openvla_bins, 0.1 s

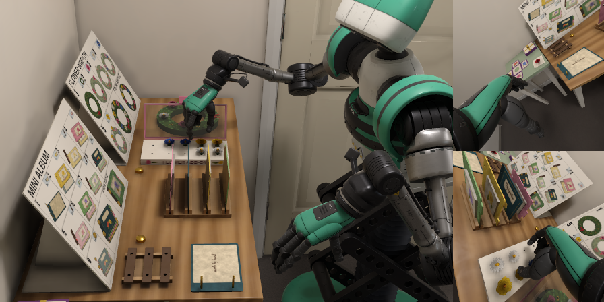R -79 -56 1701, -4 86 51, -75 31 -58, 35, tips 15 12 125, 15 81 125, 7 43 74, -10 40 66, -22 39 60. L 152 198 1072, -3 86 52, 99 -3 12, 96, tips 15 12 123, 21 -106 124, 4 -106 125, -13 -107 122, -28 -104 102. Base. Camera 924, 3 -86 -52

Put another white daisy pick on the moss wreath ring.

129 133 129 128 128 128 94 128 128 128 128 128 128 128 128 128 128 128 128 128 128 128 128 128 128 128 128 128 255 128 128 128 128 128 128 128 128 128 128 128 128 128 128 128 128 128 128
